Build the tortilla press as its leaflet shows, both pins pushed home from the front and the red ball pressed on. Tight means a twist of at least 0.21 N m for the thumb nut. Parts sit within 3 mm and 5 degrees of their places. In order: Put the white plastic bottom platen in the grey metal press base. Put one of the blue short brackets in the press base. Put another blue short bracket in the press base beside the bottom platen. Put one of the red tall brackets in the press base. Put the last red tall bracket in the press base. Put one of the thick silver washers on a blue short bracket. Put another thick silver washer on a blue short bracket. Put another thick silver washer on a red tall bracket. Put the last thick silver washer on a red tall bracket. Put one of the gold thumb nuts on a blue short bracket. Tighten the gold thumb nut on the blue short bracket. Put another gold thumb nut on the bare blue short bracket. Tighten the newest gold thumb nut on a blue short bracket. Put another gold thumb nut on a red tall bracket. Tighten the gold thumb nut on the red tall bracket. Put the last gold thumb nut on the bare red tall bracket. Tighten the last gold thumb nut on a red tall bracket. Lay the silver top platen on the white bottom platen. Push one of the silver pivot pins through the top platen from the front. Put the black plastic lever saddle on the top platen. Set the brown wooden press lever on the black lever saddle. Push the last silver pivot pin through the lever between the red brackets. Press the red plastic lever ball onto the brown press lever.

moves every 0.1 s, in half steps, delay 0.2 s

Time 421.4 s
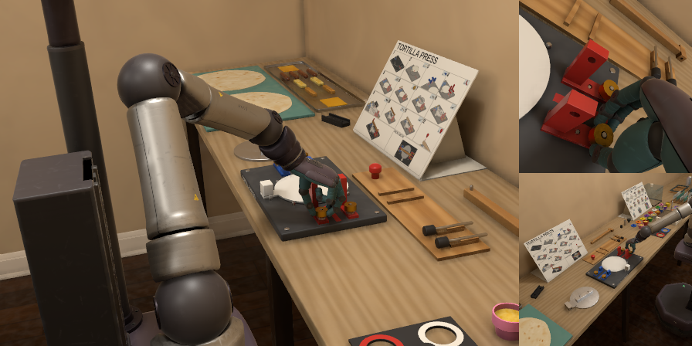C523 R525661572500600501600500500019t515530624i523563625m506564625r491540560l479540555e455567500

R501498497500568500500t501516495i499493498m500491497r500501498l500501498
Rt501515495i499494498m500492497
Rt501515496l500501499
Rr499501499l500501499
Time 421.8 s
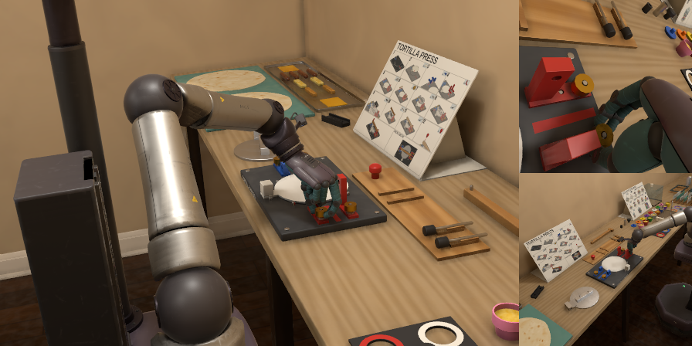C523 R525661572501600501585500447019t514530624i524564625m506565625r491540558l479541552e453579513

Rt502516495
R500498496500504500500t501509497i499497499m500495498
R500498496500508500500t500501500i500499500m500499500r501499501l500499500
R500498496500492500500t500498500i500502500m500502500
R501498497500450500500t500497500i500504500m500504500
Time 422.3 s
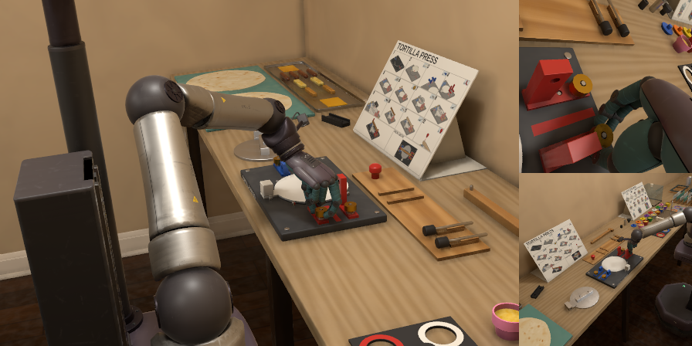C523 R525661572500600500584500445020t514529624i524564625m507565625r490541556l478542551e453580515

R499498498500408500500t500497500i500505500m500505500
R498498497500384500500i500503500
R498498497500376500500t500498500
R496498498500374500500r500500502l501500501
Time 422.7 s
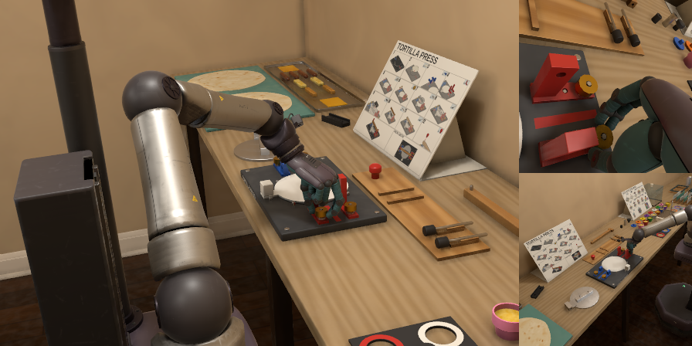C523 R525661572500600500594500465028t514525625i524567625m507568625r491540557l478541551e453575510

R497498499500380500500i500501500r500499503l501499503
R497498499502392499500r499500505l500499503
R499498498502406499500t501500500r499500504l500499506
R499498498502422499500t501506500i500496501m500494500r499501506l500499506
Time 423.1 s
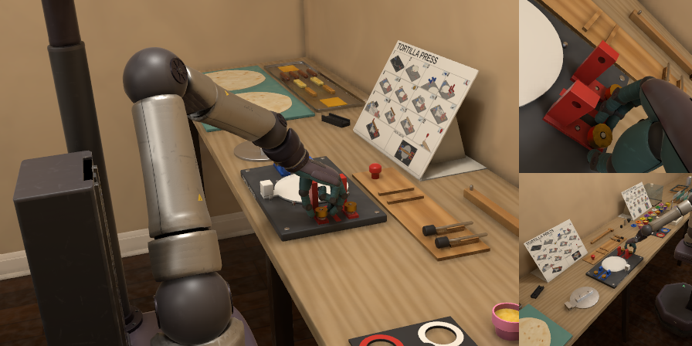C523 R525661571500600499593501536031t514523625i524569625m507570626r491540559l479540552e460563495

R501496497502444499500
R499496498502466499500i500495500m500494500
R499496498503488501500t500505499i500496499m499497499
R499498498501514502500t501517494i499491497m499492496r500500498l500501498
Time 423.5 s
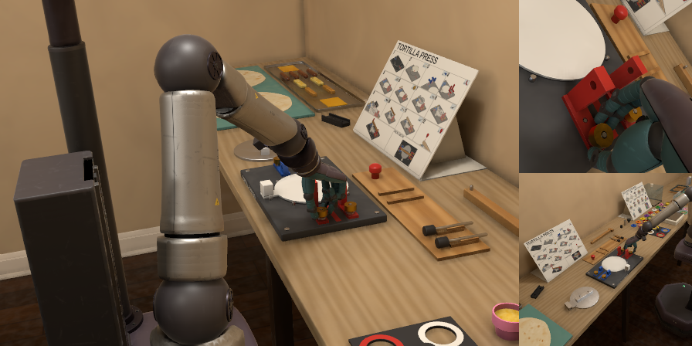C523 R525661571500600499565500576024t515527625i524566626m507566626r490540566l479539559e474558485

R499498498501544502500t502528490i498487496m499487494r500500497l501500497
R499498498500566500500i498488496l501501497
R499496498501584497500i498488496r500500497l501501497e412528555
R501496497501602497500t503524491r500500497
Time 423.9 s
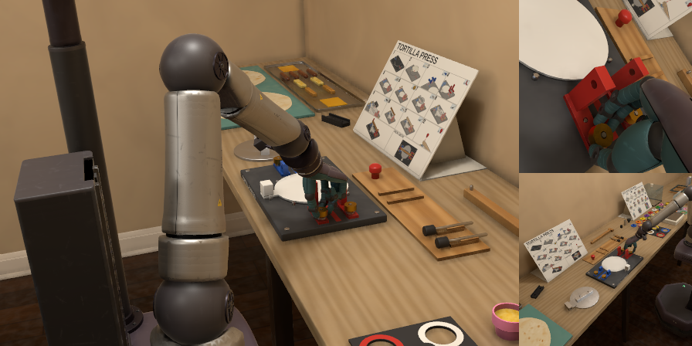C523 R525662571500600500567500574019t515530624i524564625m506564625r490540565l479539558e474558486

R502496499501616497500t503522492i498489497m500489496l500500498
R502496499500624500500t503520493i498490497m500490496r500500497l500500498
R502496499500626500500t503518494i498491498m500491497l500500498
R501498497500626500500t503517495i498493498m500492497r500501497l500501498
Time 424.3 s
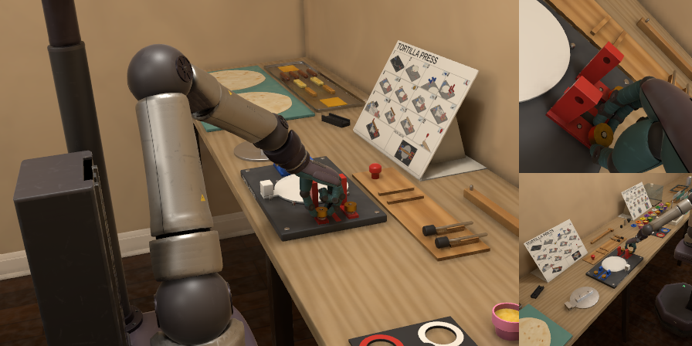C523 R525662571500600500596500527018t514530624i525563625m506564625r490540561l479540555e459564496

R501498497499608498500t503509498i499496499m500495499r500500499l500500499
R501498497500572500500t501501500i500499500m500499500r500500501l500500501
R501498497500518500500t500498500i500502500m500502500
R500498496499456503500t501497500i500504500m500504500
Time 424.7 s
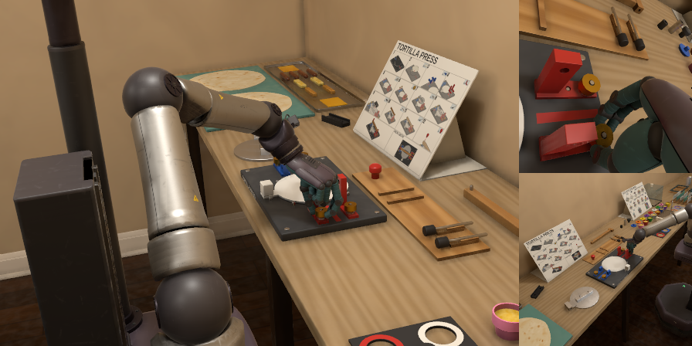C523 R525661572501600500590499456019t514529624i524563626m506564625r490541558l478541553e454577511

R500498496498410501500t501495499i500506499m500505499r500500502l500500501
R498498497498384501500t501496500i500505500l501498503
R499500498500376500500t501497500i499503500m500502500r500499503
R497500499500374500500t501500500r500499503l501499503
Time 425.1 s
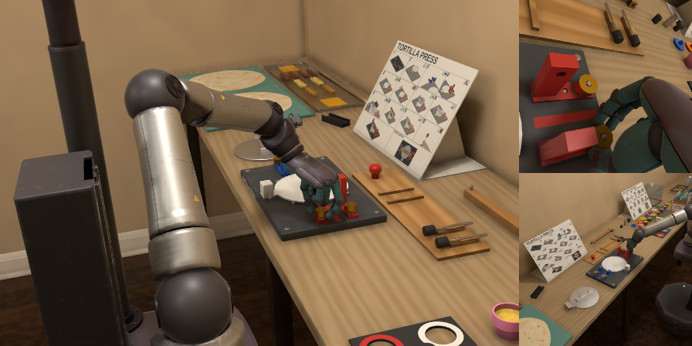C523 R525661571500600500594500465027t514525624i525567625m506568625r490540560l478541554e454575509

R499500498502380499500r500500502l500500502
R496498498502394499500t500501500r500500502
R498498497502406499500r500500502l500500502
R499498498500422500500t500504500i500495500m500495500r500500502
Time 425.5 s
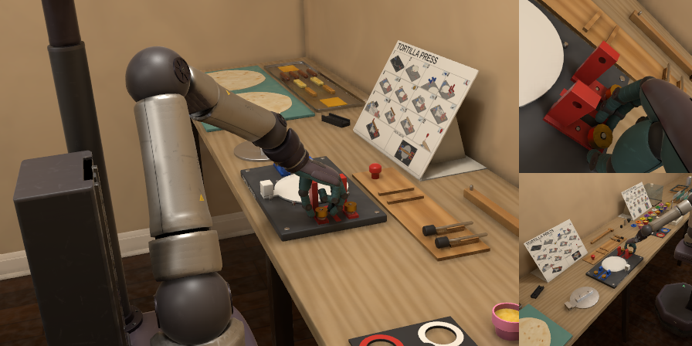C523 R525662571500600499593500537032t515523624i524570625m506570625r490540564l479539558e461563494

R502496499502444499500t500504500
R502496499503468501500t500504500i500495500m500495500
R499496498503490501500t500504500i500496500m500496500
R498498497501514502500t501508498i499496499m500496498r500501499
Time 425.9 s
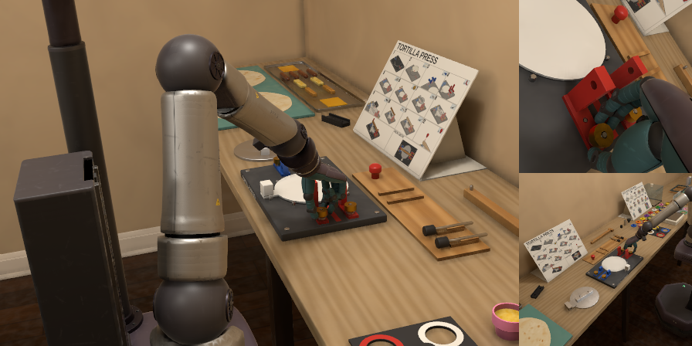C523 R525661571501600500563500578024t515527624i524566625m506566625r490540566l479539560e477558484

R498500497500542500500t502522492i498489496m500490495r500500498l500501498
R499500498500566500500t504533486i498484494m499485493r500500497l501500497
R499498498500584500500t504529488m499487494r500500497l501500497
R500496500500602500500t505529488i498484494m499486494r500500497l501500497e416540566
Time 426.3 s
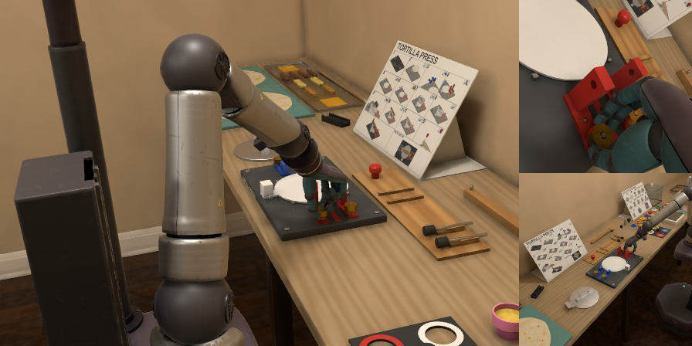C523 R525662571500600500567500574020t515529624i523564625m506563625r490540565l479539559e474558485

R500496500499616498500t505527490i497485495m500487495r500500497
R500496500501624497500t506525491i497486495m500488495r500500497l500500498
R501496497501626497500t507522492i497488496m500489496r500500497l500500498
R501498497502626499500t508519494i498490497m499491497l500500498
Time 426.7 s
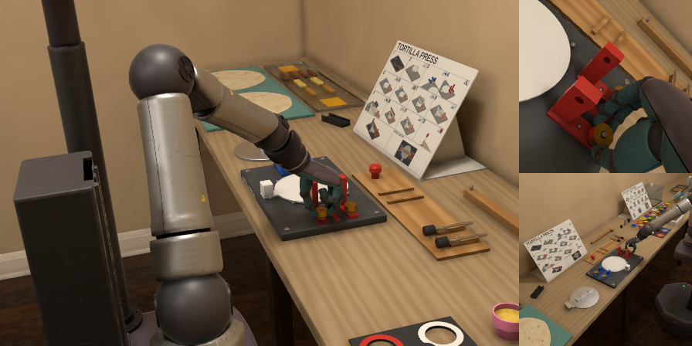C523 R525662571499600500596501527018t512530623i524563625m506563624r490540561l479539555e460564496

R501498497500608500500t508517495i498492498m499492497r500501498l500501498
R499498498498568501500t508515496
R499498498498532501500t510514496i498494498m500493497r499501498l500501499
Rt512513497r499501499l500501499
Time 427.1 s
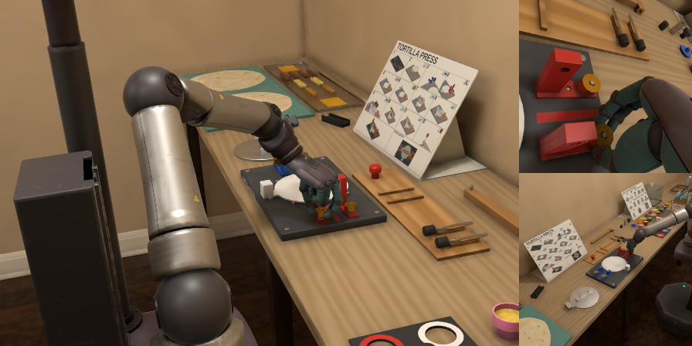C523 R525662572501600501590500457018t510530623i524562625m506564625r491540558l479540553e454576511

hold
Rt509515496i499493498m500491497r500502499l500501499
R497498495500502500500t502508498i499496499m500495498r500501500
R498498497500506500500t498501500i500499500m500499500r500499500l500499500
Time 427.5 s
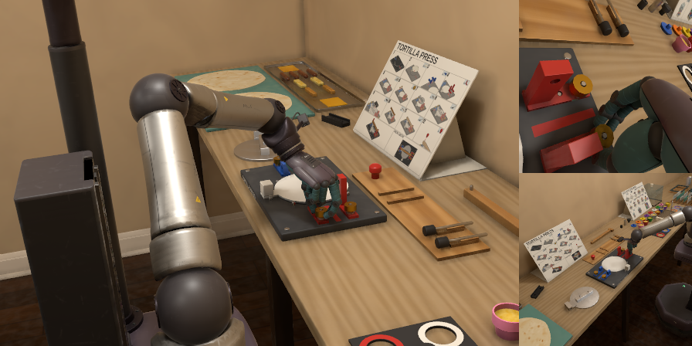C523 R525661572501600500584499445019t516529624i523562625m506565625r490541557l478541552e455579514

R500498496500488500500t497498500i500502500m500502500l500499501
R500498496500444500500t498496500i500504500m500504500
R500498496500398500500t499496500i500505500m500504500
R500498496500370500500
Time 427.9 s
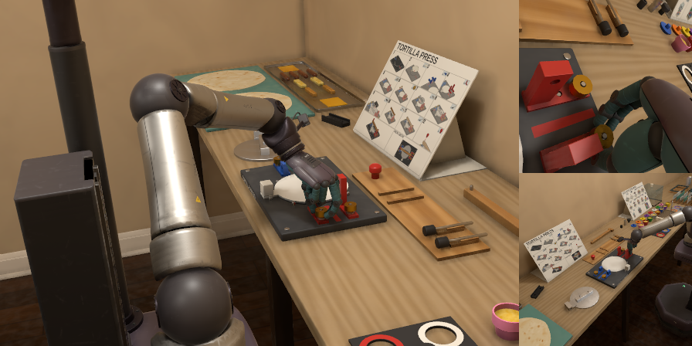C523 R525661572501600500585499448023t515527624i524564625m506566626r490541557l478541552e455579514

R498500497500362500500
R496500498500360500500i500501500r500500502l501500502
R497500499500382500500t501506500i500496500m500494500r500500509l501498508
R499498498502424499500
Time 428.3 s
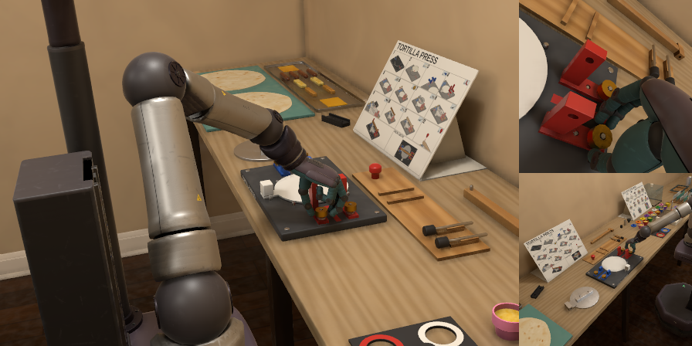C523 R525662571500600500598500518030t514524624i524568625m506570626r490541557l478541552e457567500

Ri500495500m500494500r500500506
R499498498502490499500t500499500i500495500m500494500
R499498498502504499500t500506498i499497499m500497498
R499498498500516500500t502522493i498491497m499490495r500500498l500501498
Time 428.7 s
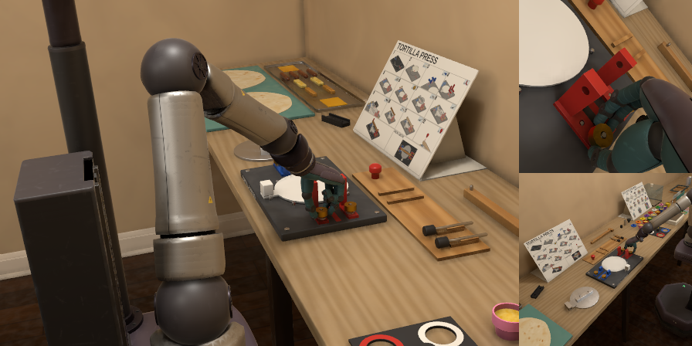C523 R525662571500600500581500558022t515527625i524565626m506564626r490540566l479539560e467560490

R497498499500526500500t504536485i497485494m499485492r500500497l501500497
R499498498500534500500t505539482i497482493m499482491l501501497
R499498498502536499500t507538482i497481493m499481491r500500497l501501497
R501496497500536500500r500500497
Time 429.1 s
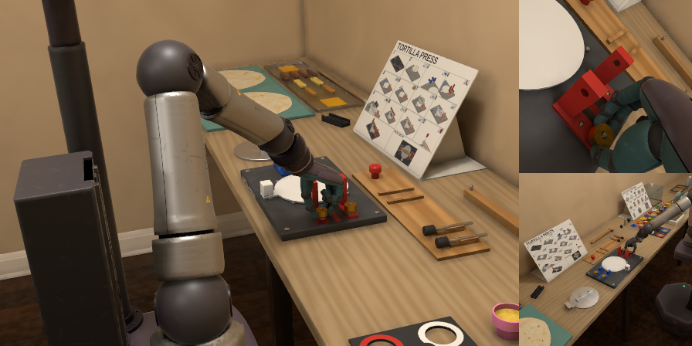C523 R525662571500600500587500550018t513530624i523563625m506563625r490540564l479539558e465561491

R501498497500536500500t510538482m499480490l500500498
R501498497500536500500t512537483r500500497l500500498
R500498496500536500500t513536484i498484494m500481491l500500498
R500498496500536500500t514534485i498486494r500501497l500501498
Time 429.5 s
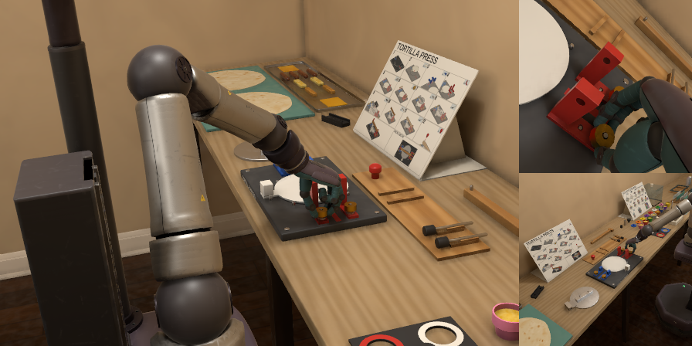C523 R525662572500600500595500531017t508530623i523562625m506563625r490540561l479540555e460563495

R500498496500536500500t515532487i498487495m498482492l500501498
R500498496500536500500t516531488
R500498496500534500500t516530488i497489496m497482492r500501499l500501499
R500498493498526501500t513529488i497490496l500501499
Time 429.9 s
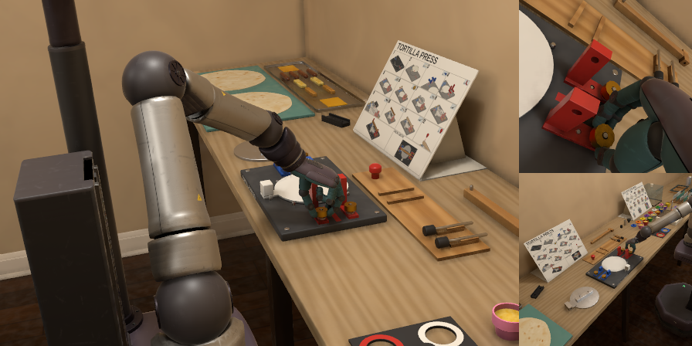C523 R525662572500600501599499511017t508530623i525561625m508565626r490541557l478541552e457566499

R500498493498520501500t509528489r499501499
R500498493500514500500
R500498493500514500500t509529488i497489496m498480491r500501499
R500498493500514500500
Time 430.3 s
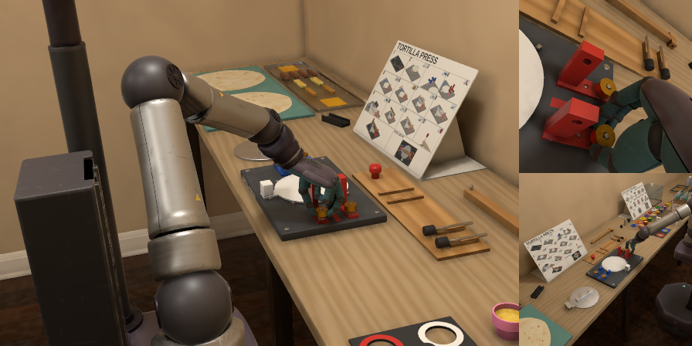C523 R525662572500600500600500497017t515530624i524560624m507565626r490542556l478542551e456569502

R500498493498514501500
R500498493498514501500
R500498491500514500500
R500498491500514500500
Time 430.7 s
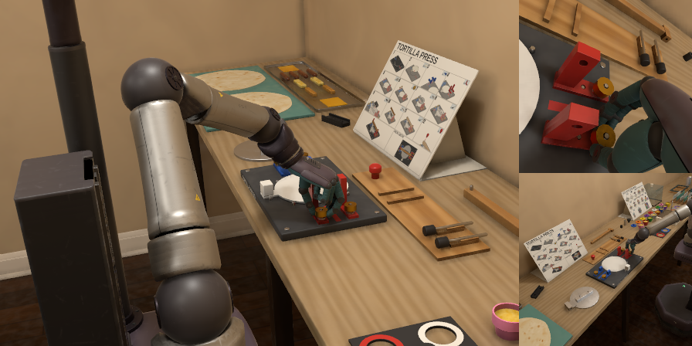C523 R525662572500600500599500489017t514530624i524560625m507565626r490543556l478542551e455570504

R500498491500514500500
R500498491498514501500
R500498491498516501500
R500498491498516501500
